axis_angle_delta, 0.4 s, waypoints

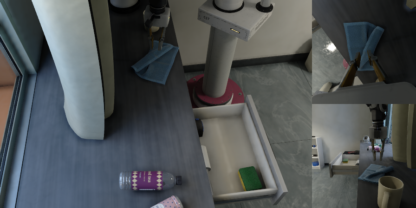R 570 -56 247, 10 -1 -100, 47 -88 5, 26. Camera 1349 604 1179, -45 -39 -80, -62 78 -3

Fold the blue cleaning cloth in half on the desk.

position: 7.2 0.2 0.3; rotation: 0.14 -0.23 -0.96 24.6; gripper: 2.9
